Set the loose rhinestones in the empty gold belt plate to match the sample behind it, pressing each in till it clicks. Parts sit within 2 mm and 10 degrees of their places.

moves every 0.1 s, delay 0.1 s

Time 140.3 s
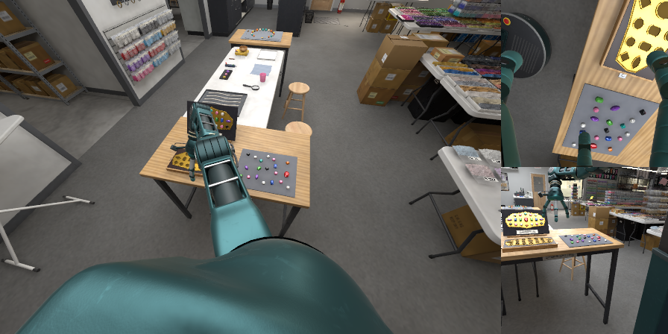C554 R444656367500600500542500591148t500416653i573542653m427542653e474586322 E524554

hold
R499498503502497501500t500506500i495497500m505497500
R498496508505492501500t500512500i490494500m510494500
R497496512509484502500t500511500i490494500m510494500
R496497515512476502500t500509500i491495500m509495500e494494500
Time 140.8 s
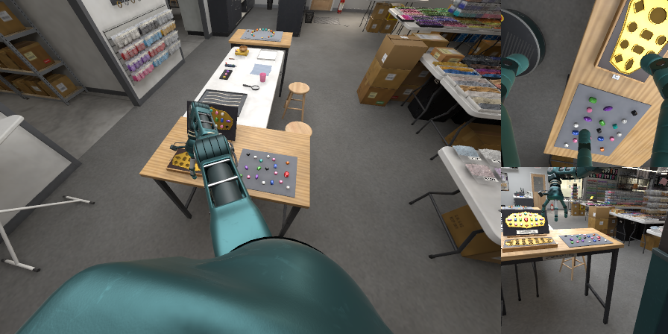C554 R444655369499600505534496594133t500425653i565538653m435538653e474586322 E524554

R498502516513471501500t500506500i491495500m509495500e493495499
R500507516513468499500t500505500i491495500m509495500e494502496
R500514516515468498500t500505500i491495500m509495500e496528491
R499517519518469499500t500507500i491495500m509495500
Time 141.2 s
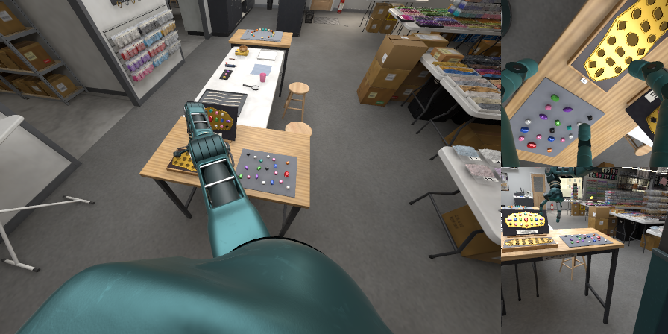C554 R443657377491597524487475596109t500434653i553531653m447531653e471588320 E524554

R502514518520468498500t500508500i490494500m510494500
R506506516519467495500t500508500i490494500m510494500
R510500510516468491500t500508500i490494500m510494500
R515498505514469488500t500508500i490494500m510494500
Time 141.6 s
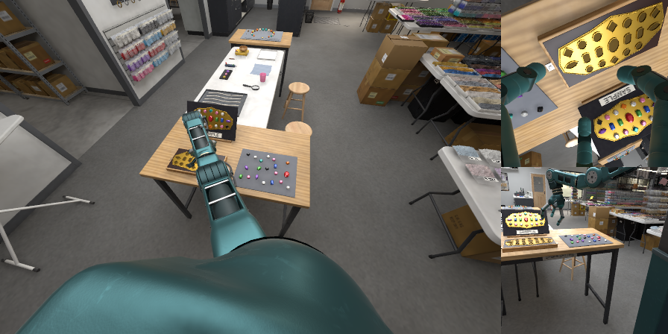C554 R445660384481589541445456571084t500444653i541524653m459524653e473606313 E524554

R520499498510470485500t500508500i490494500m510494500
R523498494507472483500t500509500i495497500m505497500
R527497489505474482500t500512500i496498500m504498500
R531498484502476481500t500508499
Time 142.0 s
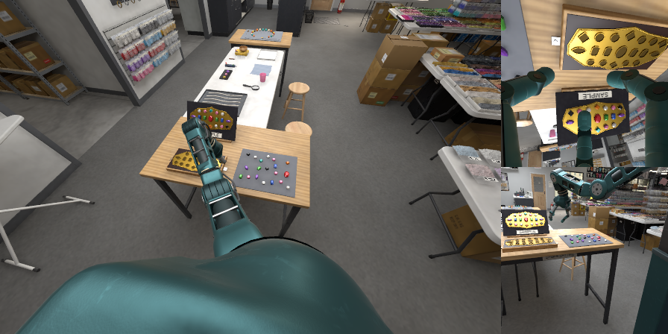C554 R455659382483588544413466536063t500456653i533519653m467519653e475619305 E524554

R535498478500478480500t500507498i489494497m511494497
R538498473498479480500t500503500i499500500m501500500
R541499467496481481500t500504500i496498499m504498499
R544500461494483482500t500502501i504503501m496503501
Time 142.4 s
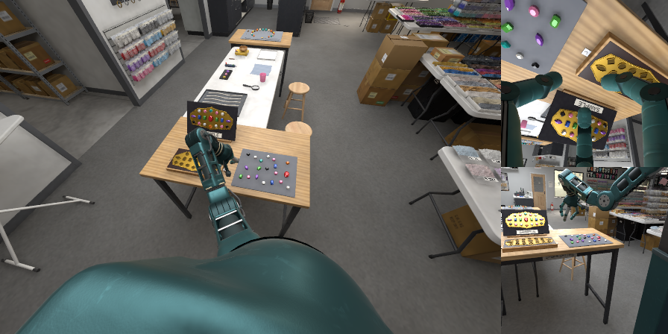C554 R471659371496592539401492507052t500463652i528516652m472516652e480630295 E524554

R545502456492486485500
R545503453492488488500
R544504452492490491500
R543506451492492493500
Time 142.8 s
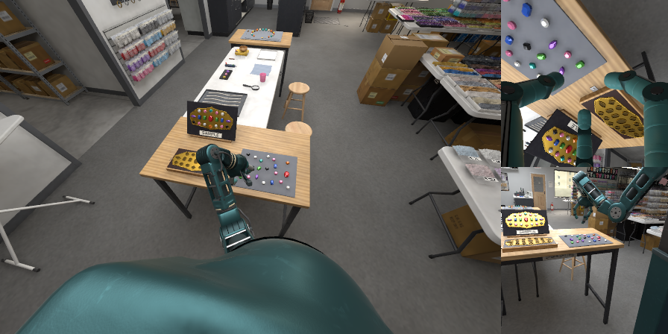C554 R490659352506596529401510488055t500464653i531518653m469518653e489641281 E524554

R543507451492495495500
R543508451493497497500
R543508451493499499500
R543509450493502500500
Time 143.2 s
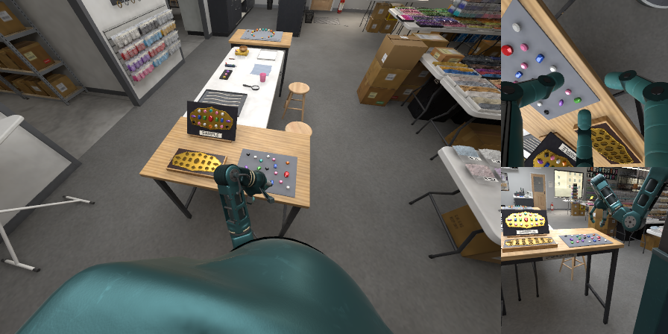C554 R505662333509597521403513482055t500464653i531518653m469518653e496647269 E524554

R543509450494506501500
R543509451495509502500
R542509451495512502500
R542509451495516502500
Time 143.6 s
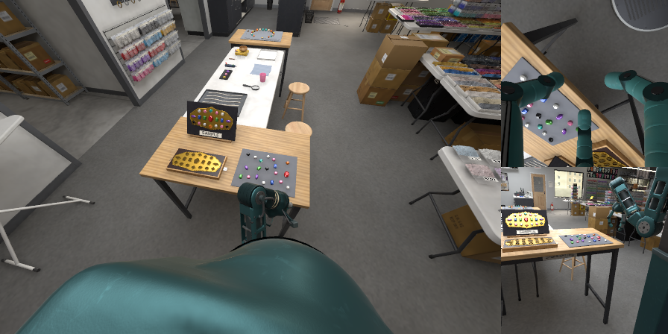C554 R526666309508599512401509492055t500464653i531518653m469518653e503651250 E524554

R542508450495520503500
R542508449495523504500
R541508449496525504500
R541509449496528504500
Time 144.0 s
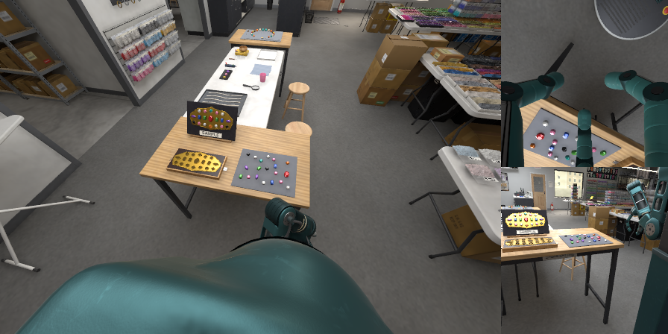C554 R543669288504600504403503523055t500464653i531518653m469518653e502651241 E524554

R543508451497529504500
R546507453498529503500
R548506456499526501500
R548506459499524500500
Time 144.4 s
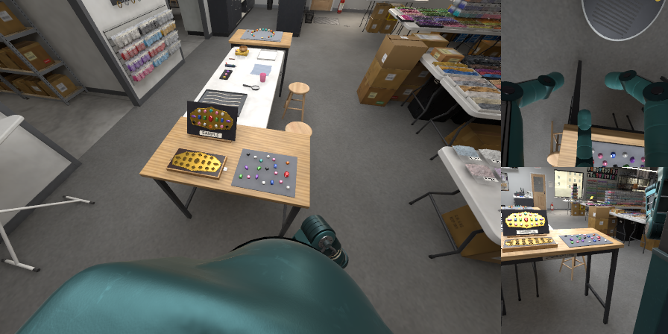C554 R558672270499600501417499555055t500464653i531518653m469518653e502651243 E524554

R541505466499519499500
R530503475499513499500
R518501486499507499500
R508500495499503499500
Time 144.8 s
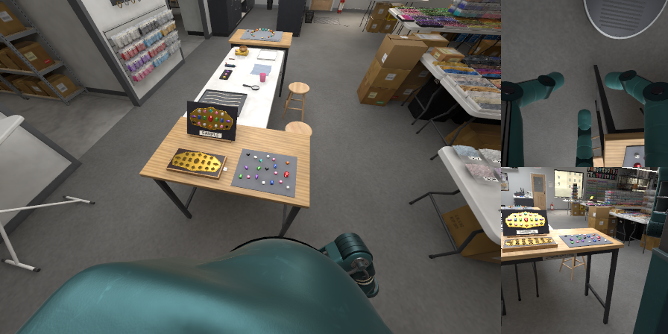C554 R572673257499600501432499573055t500464653i531518653m469518653e509651247 E524554

hold
hold
hold
hold
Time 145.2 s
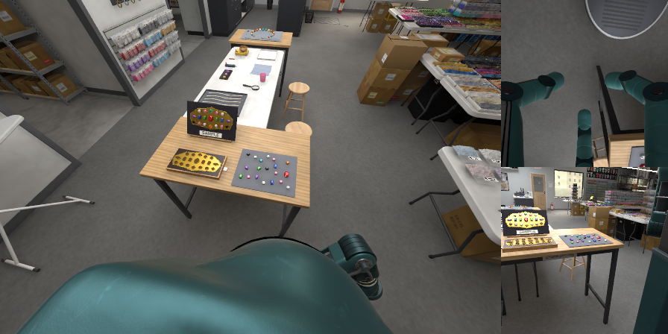C554 R574673256500600500433500574055t500464653i531518653m469518653e511651247 E524554

B500500503
B501500510
B502500520
B503500531
B503500540
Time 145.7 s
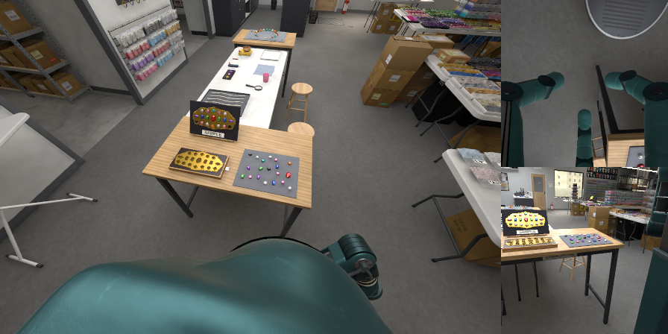C554 R574673256500600500433500574055t500464653i531518653m469518653e511651248 E524554

R500500501 B504500549
B505500557
B506500565
R500500501 B506500571
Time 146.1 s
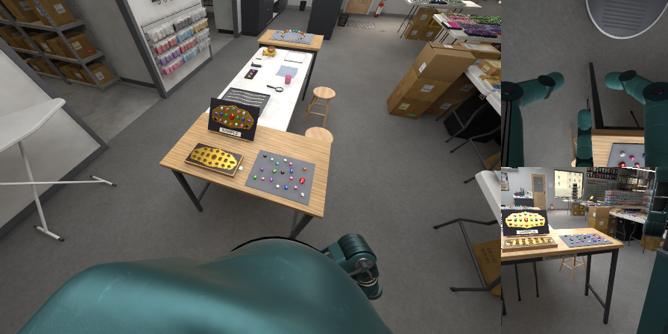C554 R574673256500600500433500574055t500464653i531518653m469518653e511651248 E524554

B506500576
R499500501 B507501580
B507501583
B507501584
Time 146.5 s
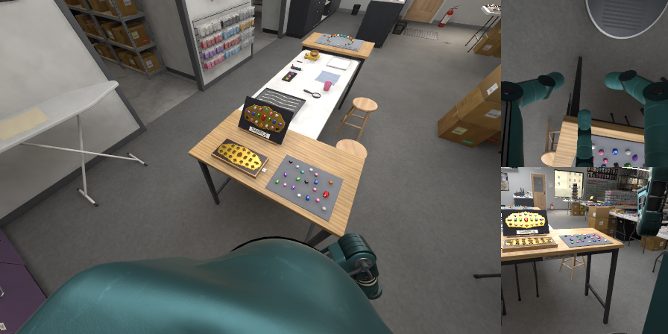C554 R574673257500600500433500574055t500464653i531518653m469518653e510651248 E524554

B507501584
B508501583
B507501581
B507501577
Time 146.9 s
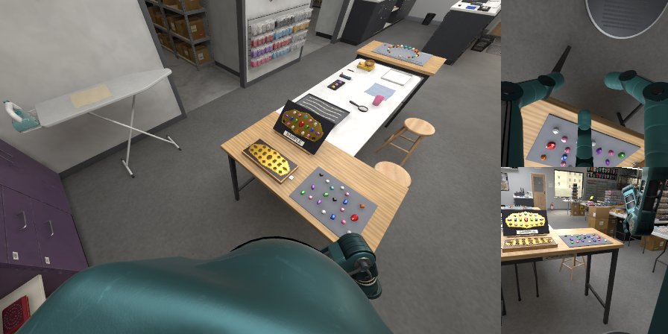C554 R574673257500600500433500574055t500464653i531518653m469518653e510651248 E524554

B506501572
B506500566
B505500559
B504500552
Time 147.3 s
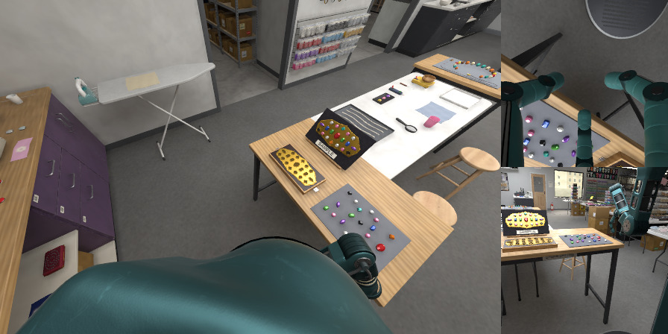C554 R574673256500600500433500574055t500464653i531518653m469518653e511651247 E524554

B503500543
R500500499 B503500533
B502500523
R501500499 B501500513
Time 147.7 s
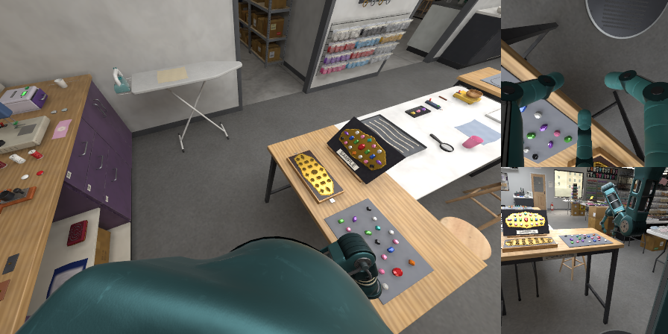C554 R574673256500600500433500574055t500464653i531518653m469518653e511651247 E524554

B503500505
B512500500
B525500499
B538500498
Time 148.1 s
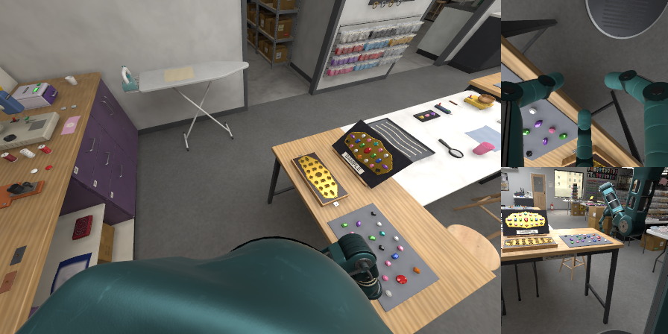C554 R574673257500600500433500574055t500464653i531518653m469518653e512651249 E524554

R502501505 B550500499
B558500499
B563500499
B564500498
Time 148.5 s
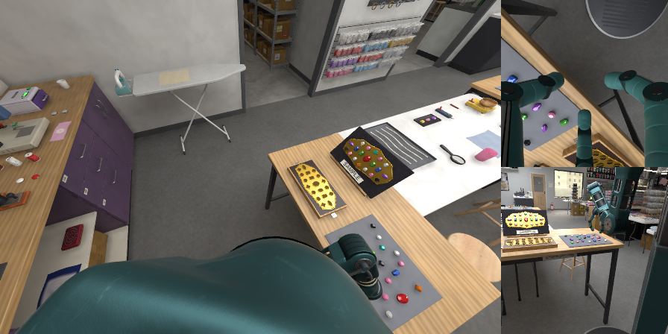C554 R574673256500600500433500574055t500464653i531518653m469518653e512651250 E524554

B561500498
B555500499
B547500499
B536500500
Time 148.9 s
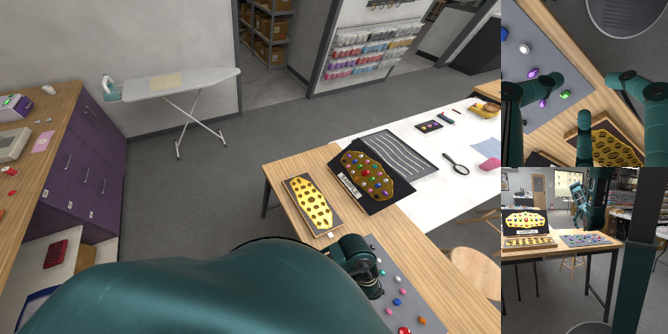C554 R574673256500600500433500574055t500464653i531518653m469518653e511651247 E524554

B522500500
B508500498
B503500489
B504500474
